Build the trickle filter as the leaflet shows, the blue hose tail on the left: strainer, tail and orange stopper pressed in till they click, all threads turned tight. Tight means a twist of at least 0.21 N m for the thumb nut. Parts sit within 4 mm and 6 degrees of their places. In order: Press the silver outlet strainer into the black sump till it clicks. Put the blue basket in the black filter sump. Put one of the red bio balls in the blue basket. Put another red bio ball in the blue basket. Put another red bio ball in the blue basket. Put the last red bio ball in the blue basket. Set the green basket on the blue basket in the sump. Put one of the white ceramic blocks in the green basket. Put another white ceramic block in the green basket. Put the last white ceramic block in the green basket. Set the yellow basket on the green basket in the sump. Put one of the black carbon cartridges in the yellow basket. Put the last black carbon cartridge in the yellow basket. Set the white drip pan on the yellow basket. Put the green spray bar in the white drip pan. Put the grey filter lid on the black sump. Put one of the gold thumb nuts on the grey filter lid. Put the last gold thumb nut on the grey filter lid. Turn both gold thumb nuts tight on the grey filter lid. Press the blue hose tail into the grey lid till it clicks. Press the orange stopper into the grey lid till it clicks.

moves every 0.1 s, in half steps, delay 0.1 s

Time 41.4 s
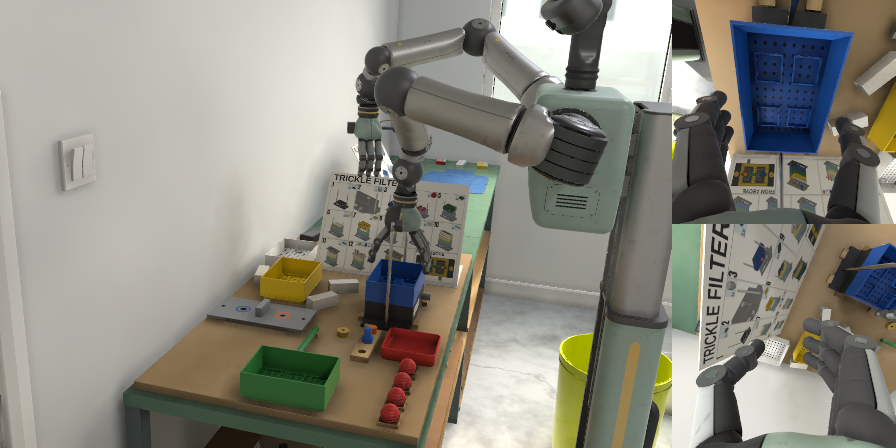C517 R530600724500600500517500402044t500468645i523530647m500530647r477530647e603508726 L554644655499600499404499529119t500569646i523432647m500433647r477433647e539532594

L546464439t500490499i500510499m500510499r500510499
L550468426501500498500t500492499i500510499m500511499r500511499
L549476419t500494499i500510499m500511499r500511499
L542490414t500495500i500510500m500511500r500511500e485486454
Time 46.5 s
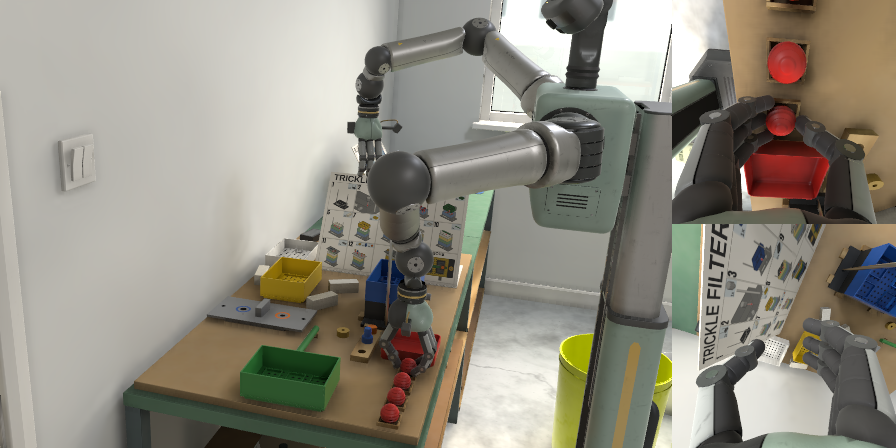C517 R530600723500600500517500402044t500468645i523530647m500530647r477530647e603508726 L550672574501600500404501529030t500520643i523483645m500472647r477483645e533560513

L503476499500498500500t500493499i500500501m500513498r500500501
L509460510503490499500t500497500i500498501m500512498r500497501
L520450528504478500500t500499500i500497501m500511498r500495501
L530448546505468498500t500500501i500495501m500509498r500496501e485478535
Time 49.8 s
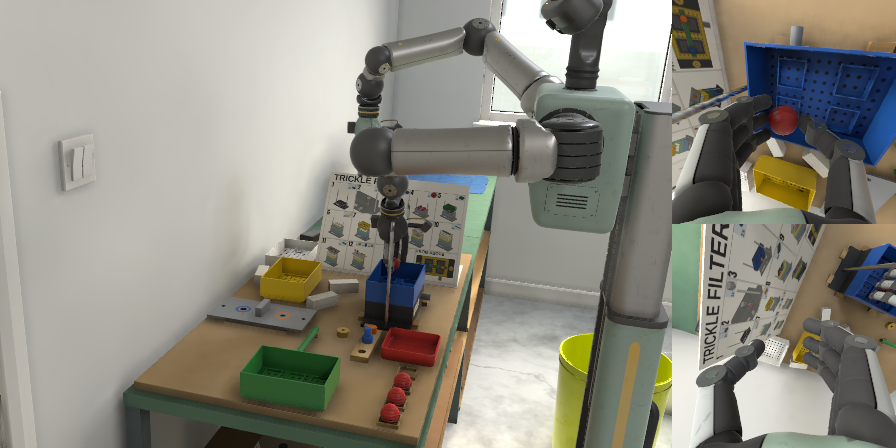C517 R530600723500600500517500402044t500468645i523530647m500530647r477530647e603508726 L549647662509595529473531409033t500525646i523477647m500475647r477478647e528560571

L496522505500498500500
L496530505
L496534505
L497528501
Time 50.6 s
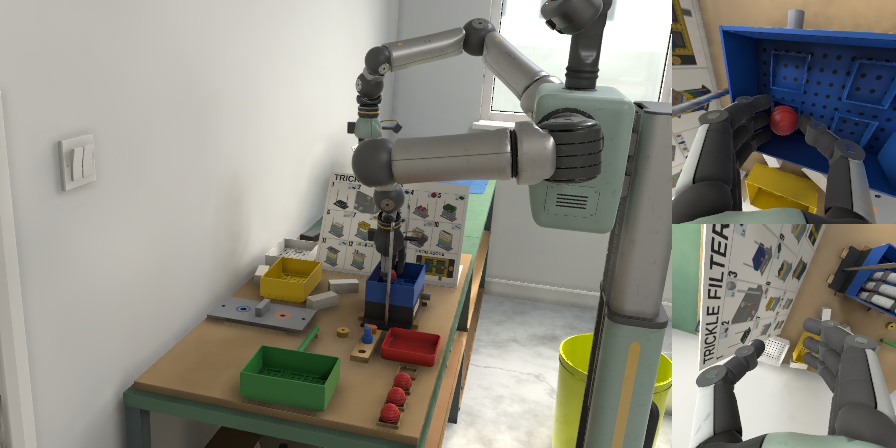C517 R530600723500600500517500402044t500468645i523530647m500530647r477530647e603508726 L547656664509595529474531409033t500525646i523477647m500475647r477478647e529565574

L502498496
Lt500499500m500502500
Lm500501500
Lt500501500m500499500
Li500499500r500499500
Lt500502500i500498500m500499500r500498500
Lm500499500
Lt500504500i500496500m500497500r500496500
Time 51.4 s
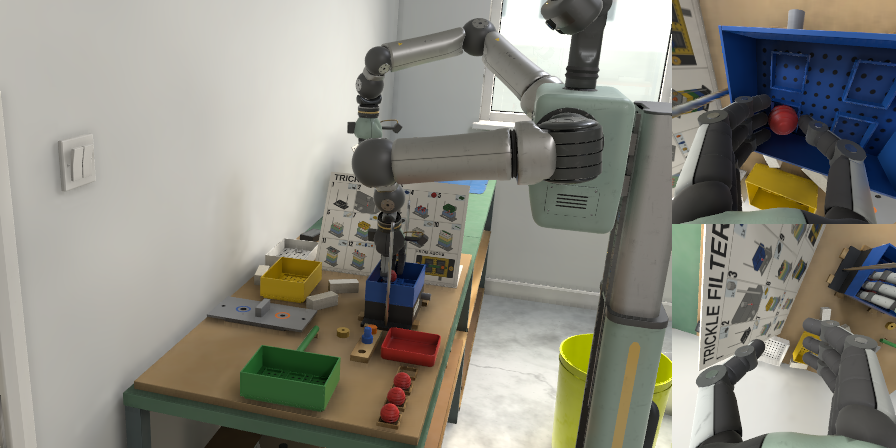C517 R530600724500600500517500402044t500468645i523530647m500530647r477530647e603508726 L547656664509595529474531409036t500527646i523476647m500473647r477477647e529565573

Lt500504500i500496500m500496500r500495500
Lt500504500
Lt500502499m500499499
L501496498m500501499
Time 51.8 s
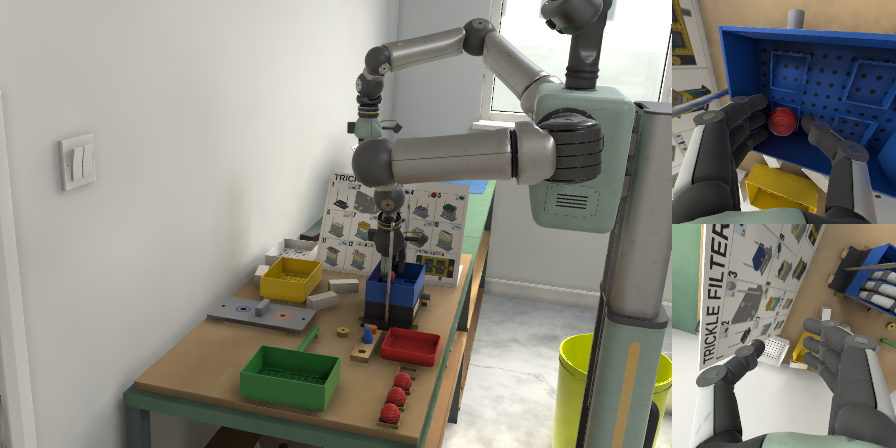C517 R530600724500600500517500402044t500468645i523530647m500530647r477530647e603508726 L547656664509595529474531409043t500530646i523472647m500470647r477472647e529565573

L502484496t500500499e498484504
L505468493m500501500
L520452480499504502500
L537442466497508503500
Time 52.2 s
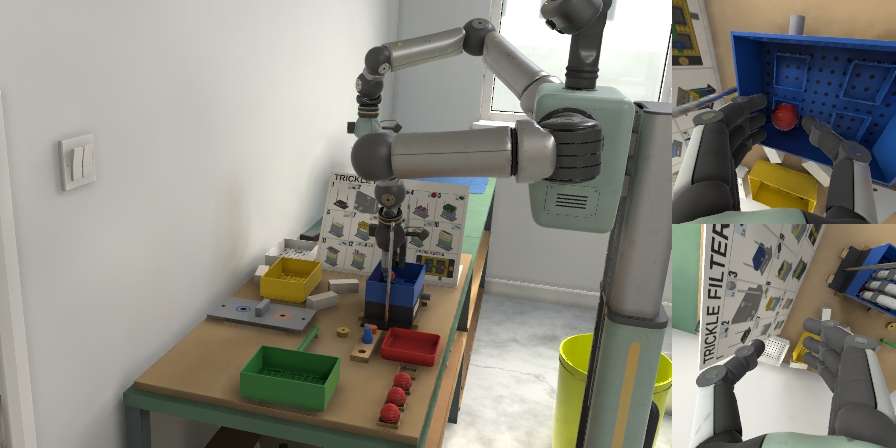C517 R530600724500600500517500402044t500468645i523530647m500530647r477530647e603508726 L548652663509595529473531409042t500531645i523472647m500471646r477472647e528562573

L550448445494510504500
L555458428493512506500
L551466418493514506500
L545470411494514504500e492470459
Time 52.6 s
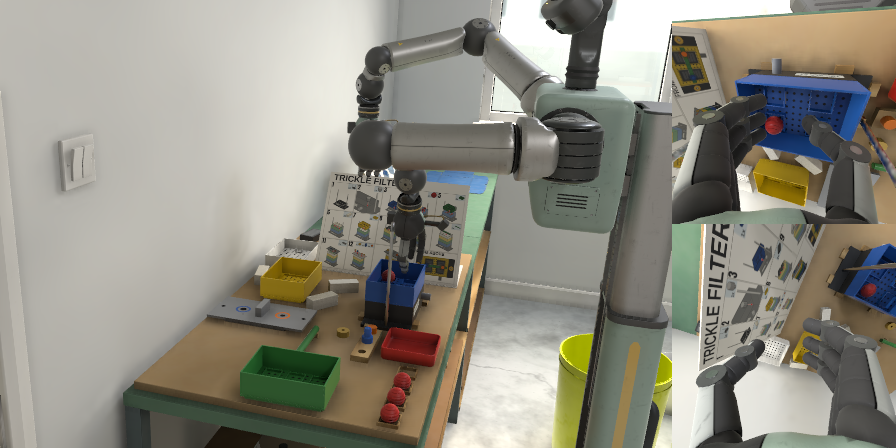C517 R530600724500600500517500402044t500468645i523530647m500530647r477530647e603508726 L560641648507597524463525410042t500531645i523472647m500471646r477472647e526554566

L535480404492514503500
L524488399491514505500
L509504399491514505500
L492518398491514505500
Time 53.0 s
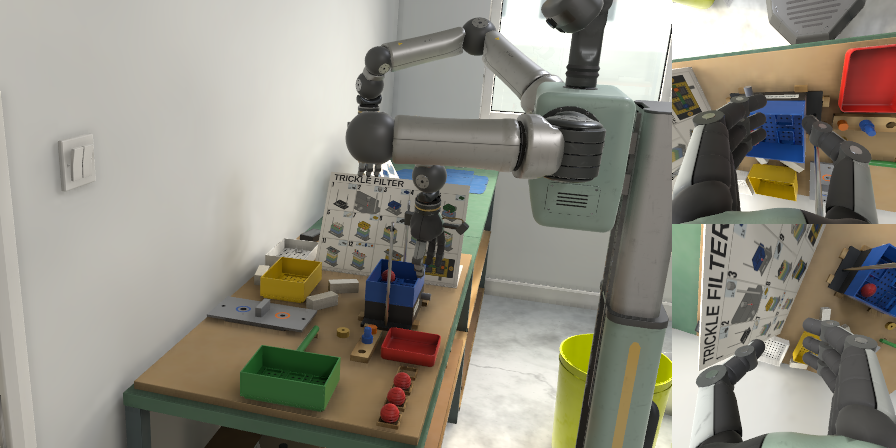C517 R530600723500600500517500402044t500468645i523530647m500530647r477530647e603508727 L564638628505598519453519414042t500531645i523472647m500471646r477472647e525550554

L480528402490514502500
L473530403492514503500
L470530404491514505500e508504416
L473526403491514505500e514500417
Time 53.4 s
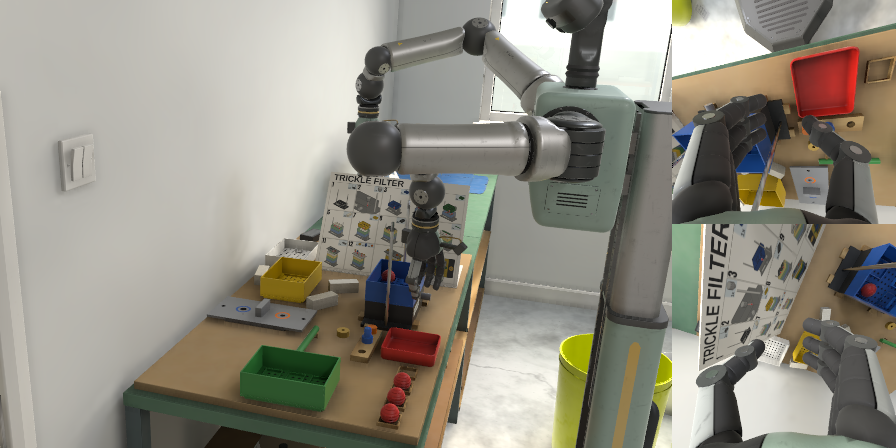C517 R530600723500600500517500402044t500468645i523530647m500530647r477530647e603508727 L560644609504599513445513418042t500531645i523472647m500471646r477472647e525552540

L473522403492514503500e520500408
L474518404492512503500
L475518402492512503500
L478518401492512503500
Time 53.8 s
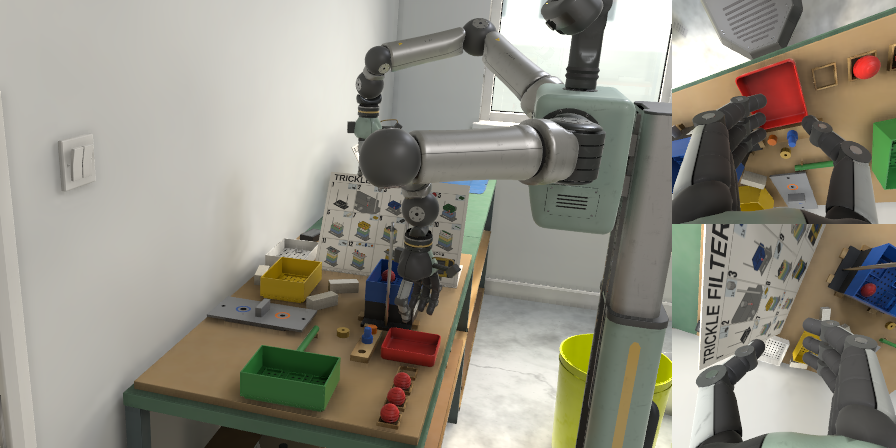C517 R530600723500600500517500402044t500468645i523530647m500530647r477530647e603508726 L553649588503600507437507423042t500531645i523472647m500471646r477472647e530552520

L475516402494512504500
L476520405494512504500
L478528410492510503500e545502432
L480538421492510503500
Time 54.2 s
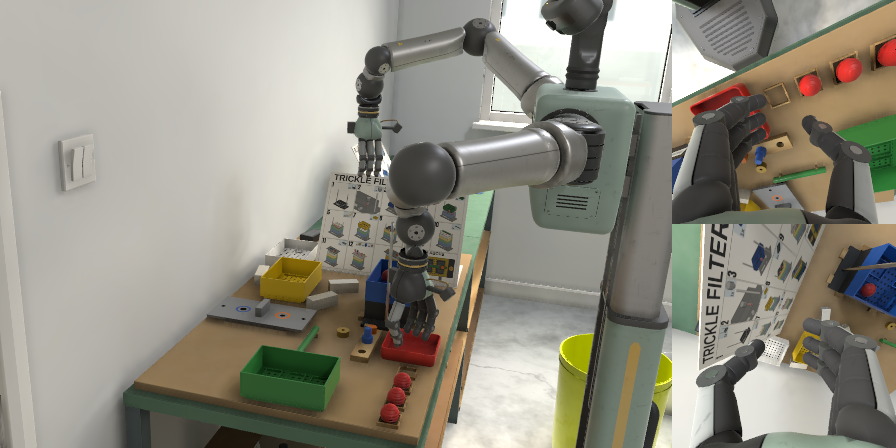C517 R530600723500600500517500402044t500468645i523530647m500530647r477530647e603508726 L547655565501600502429502429042t500531645i523472647m500471646r477472647e543554497

L490538454
L498534484
L501520498
hold
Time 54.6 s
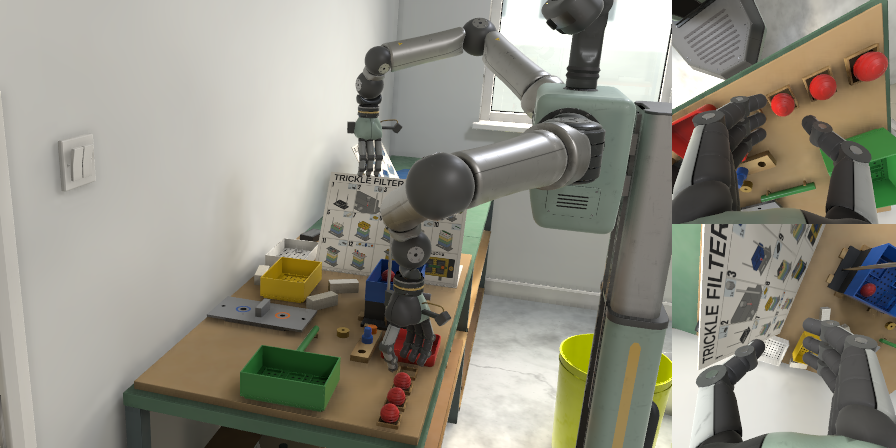C517 R530600723500600500517500402044t500468645i523530647m500530647r477530647e603508726 L545662559500600500427500431042t500531645i523472647m500471646r477472647e546557493

hold
hold
L503508499t500502500i500498500m500498500r500498500
L501522498501500498500t500504500i500495500m500496500r500495500
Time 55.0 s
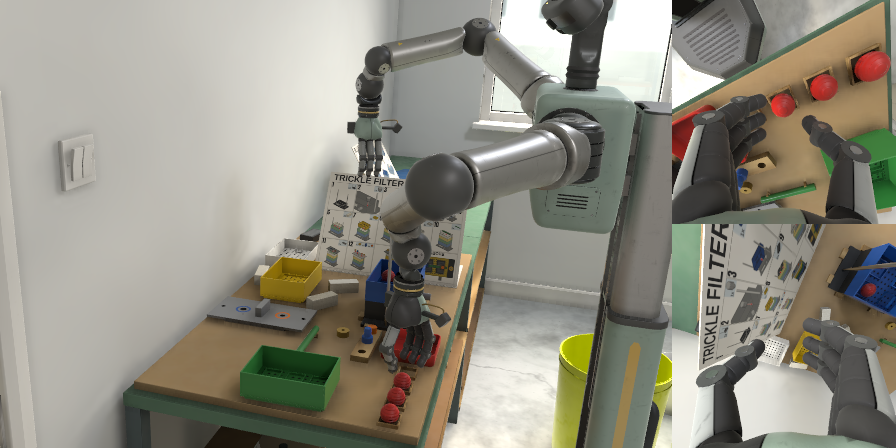C517 R530600723500600500517500402044t500468645i523530647m500530647r477530647e603508726 L546662559500600500427500431042t500531645i523472647m500471646r477471647e546557493

L501532498
L503538499r500497500
L503532499
L503524499
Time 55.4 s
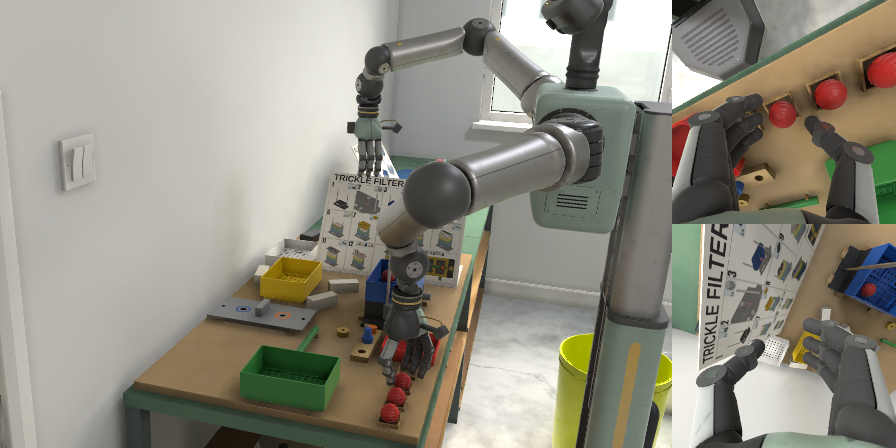C517 R530600723500600500517500402044t500468645i523530647m500530647r477530647e603508726 L546669558502600500427501431048t500534645i523467647m500468646r477467647e545560494

L500512500
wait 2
Lt500499500i500502500m500502500r500502500
Lt500495500i500505500m500505500r500505500
hold
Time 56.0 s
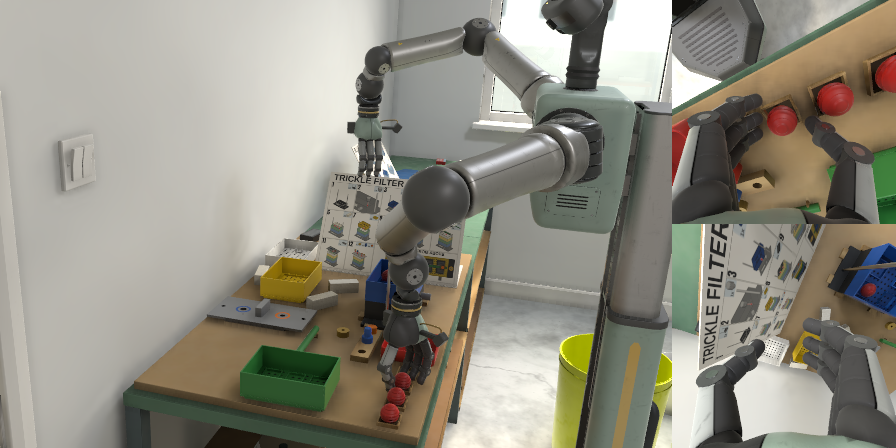C517 R530600723500600500517500402044t500468645i523530647m500530647r477530647e603508726 L546672558501600500427501431049t500534645i523467647m500468646r477467647e545562495

Li500505500m500505500r500505500
Lt500495500i500505500m500505500r500505500
Lt500495500i500505500m500505500r500505500
Lt500495500i500504500
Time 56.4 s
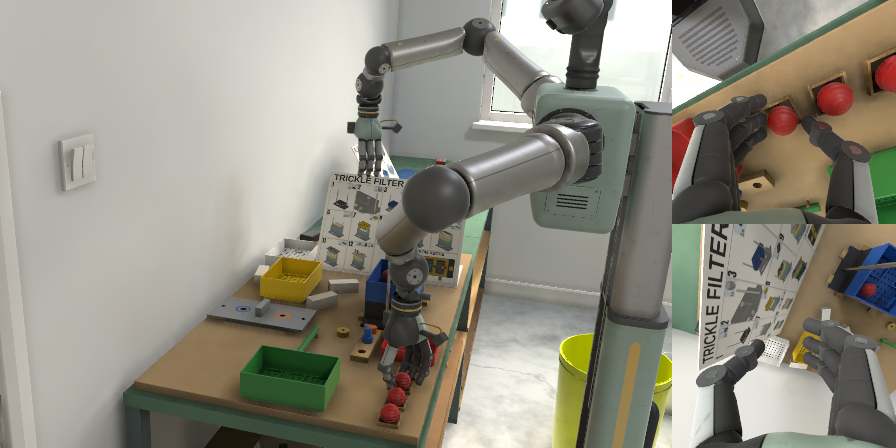C517 R530600723500600500517500402044t500468645i523530647m500530647r477530647e603508726 L546672558501600500427501431037t500529645i523474647m500474646r477474647e545562495

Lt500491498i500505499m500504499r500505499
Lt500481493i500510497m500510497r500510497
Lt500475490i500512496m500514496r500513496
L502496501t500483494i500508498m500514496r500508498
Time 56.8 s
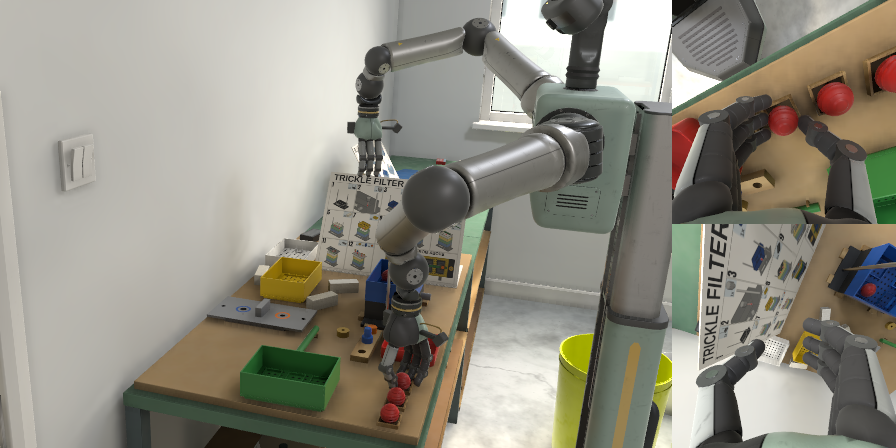C517 R530600723500600500517500402044t500468645i523530647m500530647r477530647e603508726 L545672558501600500427501431031t500524644i523479646m500474647r477479646e545562495

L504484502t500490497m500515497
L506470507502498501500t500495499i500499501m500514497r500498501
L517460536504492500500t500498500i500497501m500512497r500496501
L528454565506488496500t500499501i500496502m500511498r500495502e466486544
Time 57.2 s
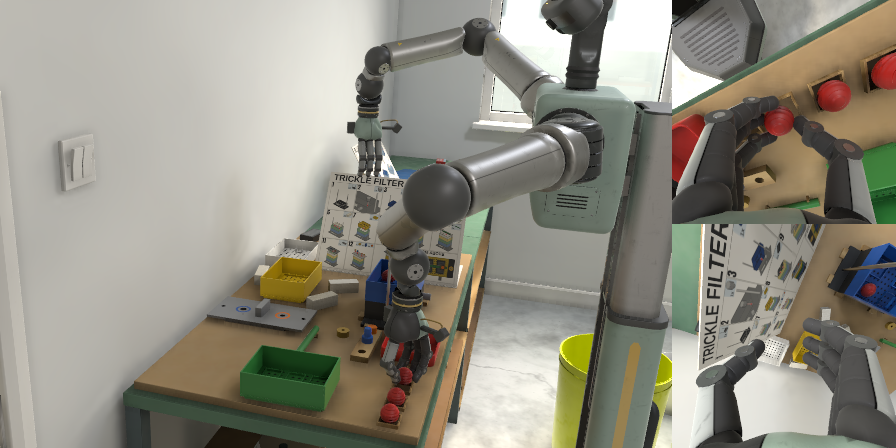C517 R530600723500600500517500402044t500468645i523530647m500530647r477530647e603508726 L546667560501600501429502430031t500520643i523485644m500471647r477486644e544560495

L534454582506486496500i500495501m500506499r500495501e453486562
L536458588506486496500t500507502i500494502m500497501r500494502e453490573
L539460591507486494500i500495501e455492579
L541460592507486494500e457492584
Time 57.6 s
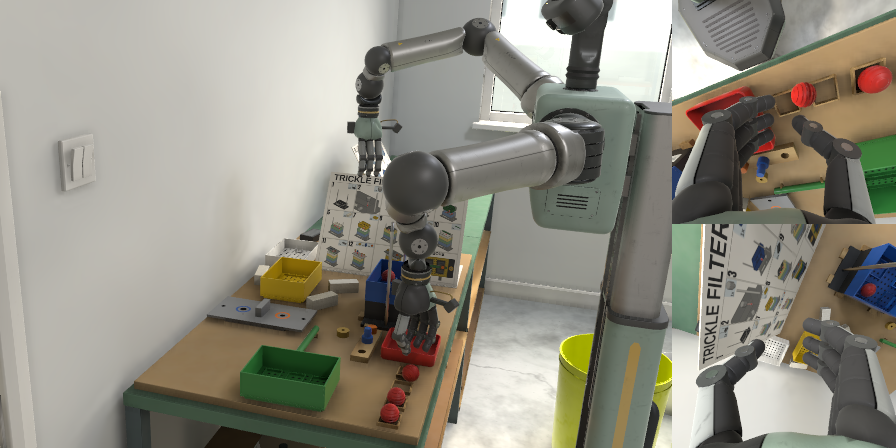C517 R530600723500600500517500402044t500468645i523530647m500530647r477530647e603508726 L552659575503600505435506424021t500519644i523480646m500480646r477480646e537558506

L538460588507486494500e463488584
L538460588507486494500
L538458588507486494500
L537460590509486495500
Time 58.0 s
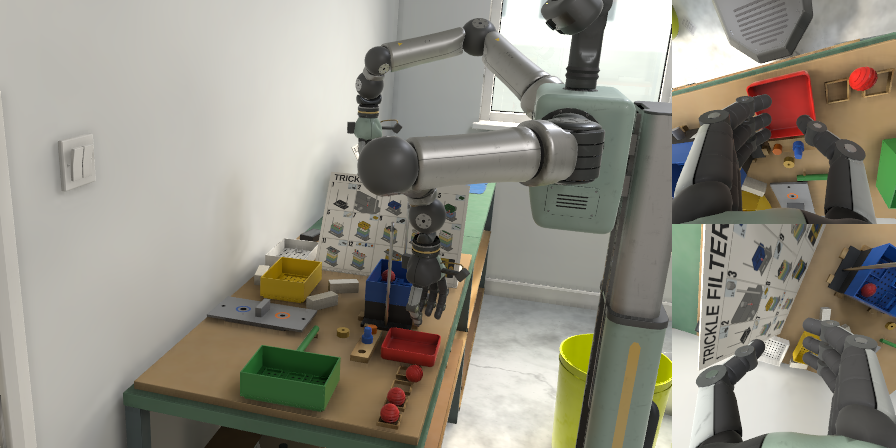C517 R530600723500600500517500402044t500468645i523530647m500530647r477530647e603508726 L560651595506599511444512418029t500524645i523477647m500477646r477477647e528556524

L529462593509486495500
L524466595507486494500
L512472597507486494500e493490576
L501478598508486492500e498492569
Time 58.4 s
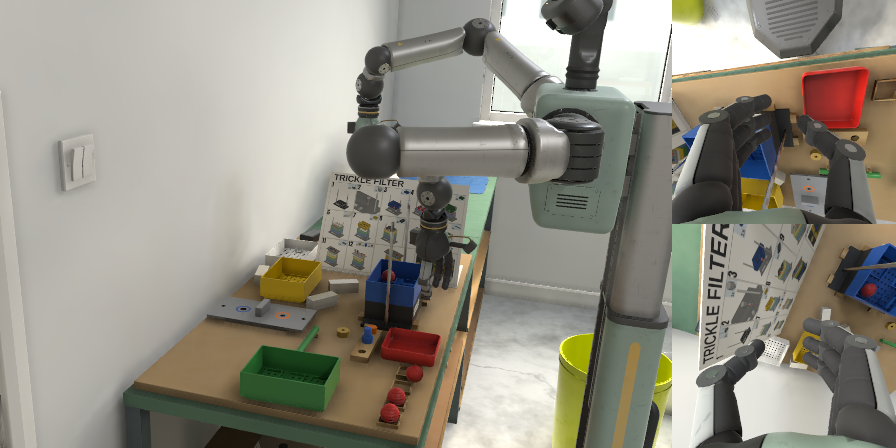C517 R530600723500600500517500402044t500468645i523530647m500530647r477530647e603508726 L567643616508598516453518413029t500524645i523477647m500477646r477477647e525554544

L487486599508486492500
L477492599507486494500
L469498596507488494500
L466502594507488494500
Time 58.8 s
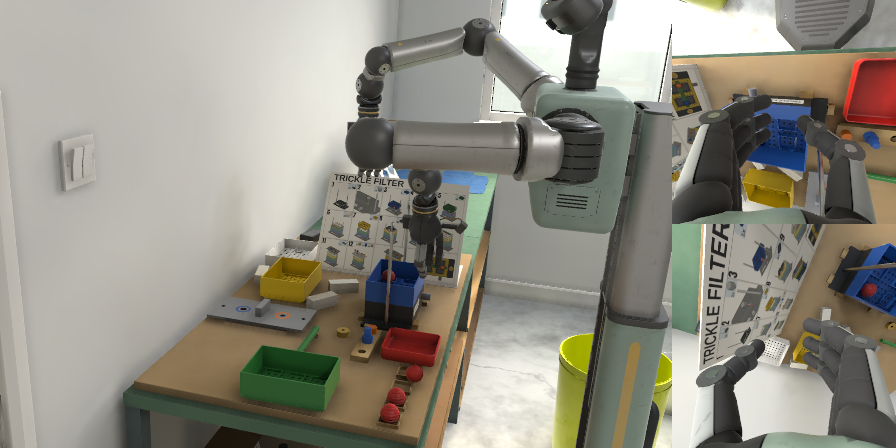C517 R530600724500600500517500402044t500468645i523530647m500530647r477530647e603508726 L565639638512597522464524410029t500524645i523477647m500477646r477477647e525553558

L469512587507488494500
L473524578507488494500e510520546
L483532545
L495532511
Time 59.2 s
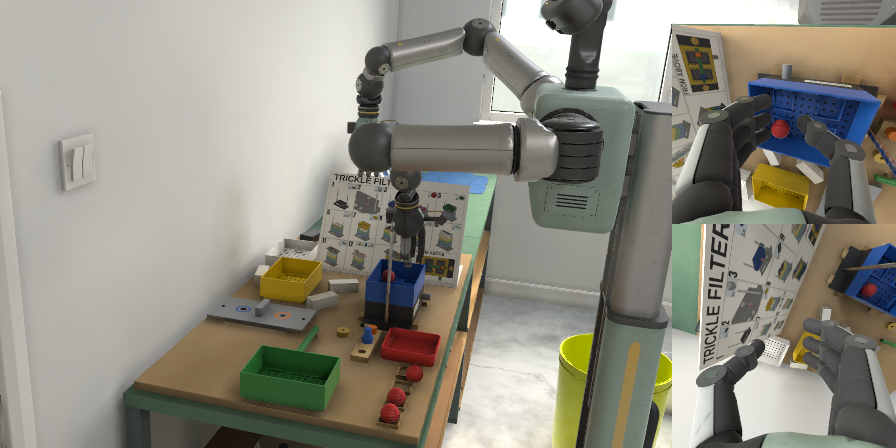C517 R530600724500600500517500402044t500468645i523530647m500530647r477530647e603508726 L558642658515595527474530408029t500524645i523477647m500477646r477477647e527557570

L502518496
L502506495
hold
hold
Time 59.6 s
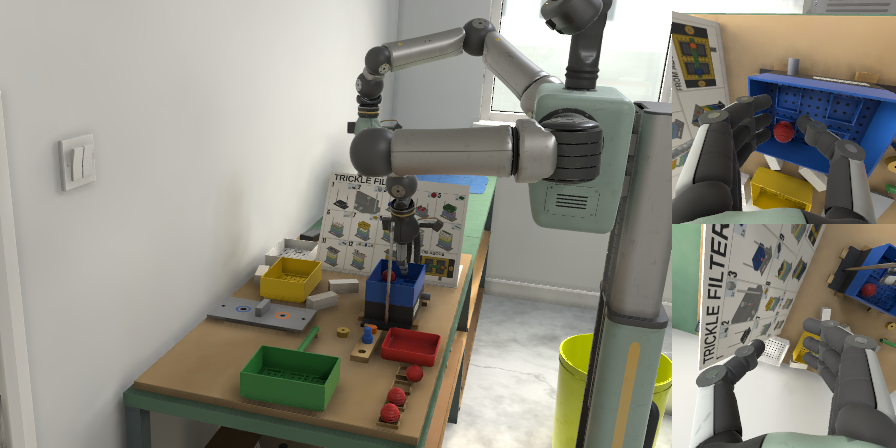C517 R530600723500600500517500402044t500468645i523530647m500530647r477530647e603508726 L557647660515595528475531408029t500524645i523477647m500477646r477477647e527560571

L506488487t500502500i500498500m500498500r500498500
L511478474499500502500t500505500i500495500m500495500r500495500
L522476449497500503500t500509500i500492500m500491500r500491500
L533480425494500504500t500509500i500492500m500491500r500491500
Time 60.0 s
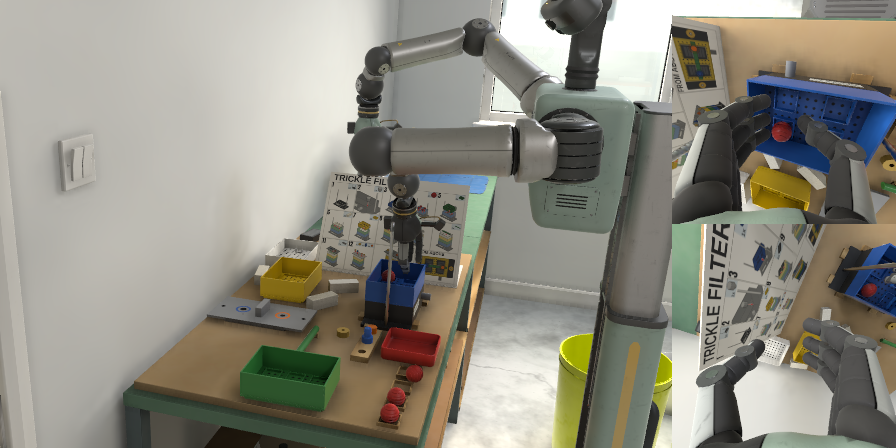C517 R530600724500600500517500402044t500468645i523530647m500530647r477530647e603508726 L558645657514595527474530408032t500526645i523475647m500476646r477476647e527559569

L540490408492500503500i500494500
L539500406490500502500
L532508403489500504500e495494456
L518510403489500504500e496494450
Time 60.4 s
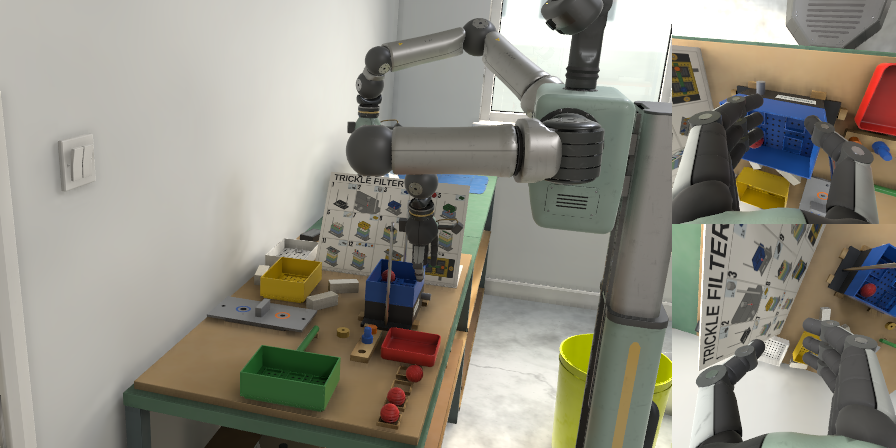C517 R530600723500600500517500402044t500468645i523530647m500530647r477530647e603508726 L566643637511597521474523406049t500534645i523468647m500467646r477467647e525556557

L502514400489500504500e497498437
L488518397489500504500e499496428
L479518399492502503500
L476516400492502503500
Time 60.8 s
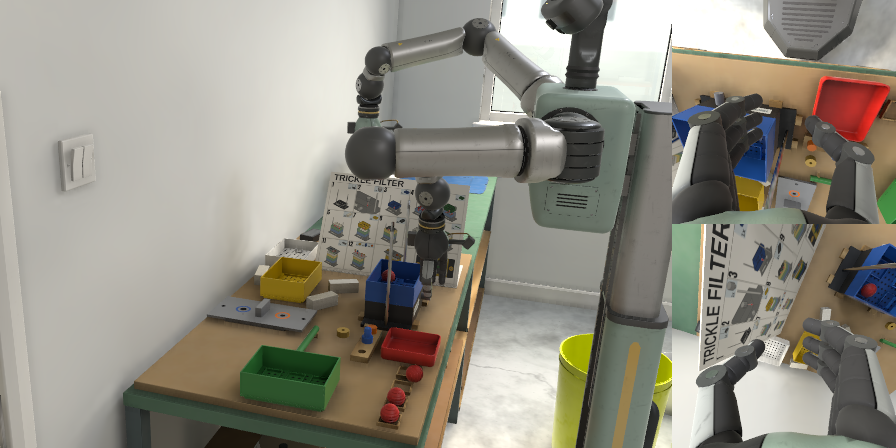C517 R530600724500600500517500402044t500468645i523530647m500530647r477530647e603508726 L566646618508599515473517405050t500534645i523467647m500467646r477467647e525556547

L478514401491500505500
L478514401489500504500
L477512403489500504500
L477510403492500503500e532492411
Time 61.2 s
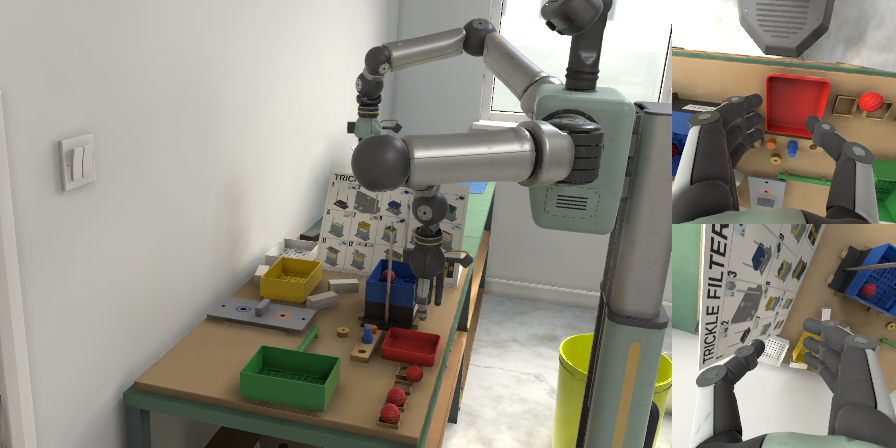C517 R530600723500600500517500402044t500468645i523530647m500530647r477530647e603508726 L560650594505600508472509404050t500535645i523467647m500467646r477467647e529556522

L479510403492500503500e537492411
L479512403491500505500e540496413
L482524407491500505500e543506421
L482532420492500503500e541512437
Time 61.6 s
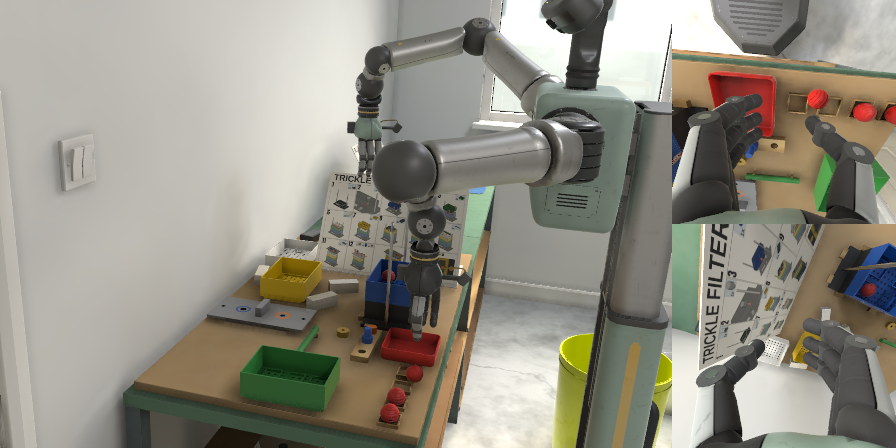C517 R530600723500600500517500402044t500468645i523530647m500530647r477530647e603508726 L555652575502600503472504404050t500535645i523467647m500467646r477467647e536555507

L490536452495500502500e523516467
L496532483
L501518498
hold
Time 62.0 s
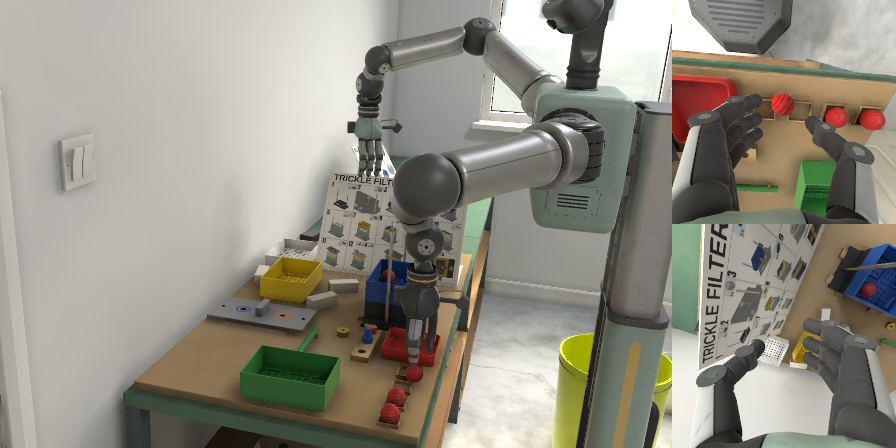C517 R530600723500600500517500402044t500468645i523530647m500530647r477530647e603508726 L553660564501600500472500404050t500535645i523467647m500467646r477467647e542559499

hold
hold
L503510499
L503524499
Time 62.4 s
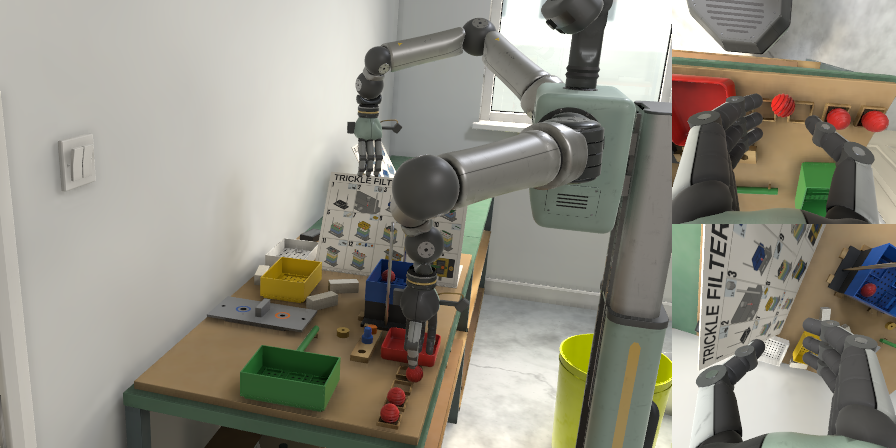C517 R530600723500600500517500402044t500468645i523530647m500530647r477530647e603508726 L553661564501600500472500404050t500535645i523467647m500467646r477467647e542559499

L501534498
L501538498
L503534499501500503500
L503526499
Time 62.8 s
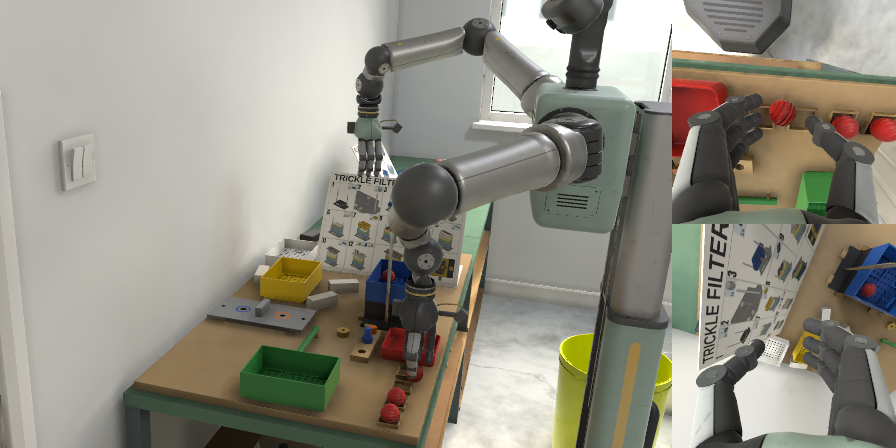C517 R530600723500600500517500402044t500468645i523530647m500530647r477530647e603508726 L552668564501600500472500404050t500535645i523467647m500467646r477467647e542564500

L503514499
hold
L502498501
hold
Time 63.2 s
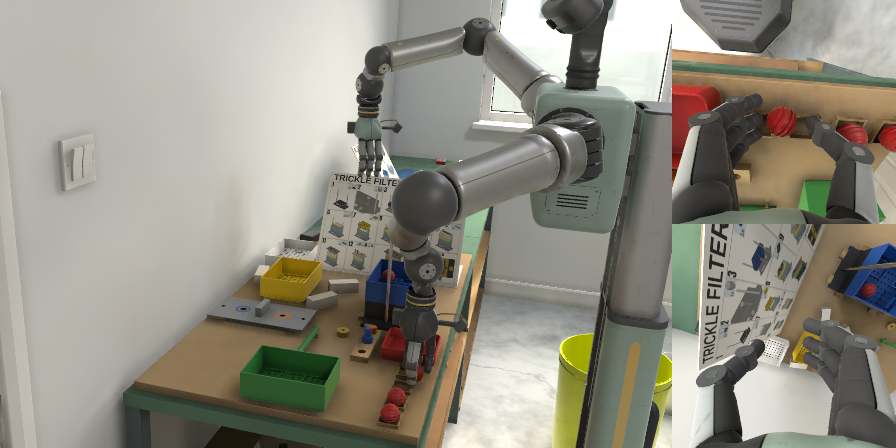C517 R530600723500600500517500402044t500468645i523530647m500530647r477530647e603508726 L553671564500600500472500404050t500535645i523467647m500467646r477467647e542565500

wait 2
Lt500496500i500504500m500503500r500504500
Lt500495500i500505500m500505500r500505500
Lt500495500i500505500r500505500
Lt500495500i500505500m500505500r500506500
Lt500495500i500505500m500505500r500505500
